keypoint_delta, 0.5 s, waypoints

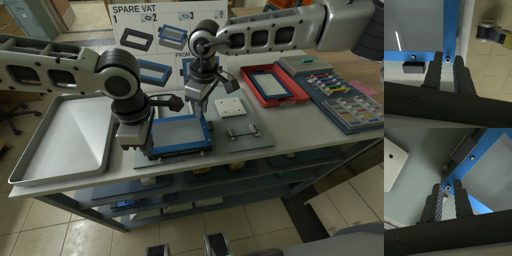R 29 346 354, 0 100 0, -49 0 -87, 18. L -113 347 222, 1 100 -1, -1 -1 -100, 18. Base. Head -10 50. Camera 412, 0 77 64, 100 0 0

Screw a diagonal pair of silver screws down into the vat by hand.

R500501500500500473499500528 L501501501484500523511499475 B500500500
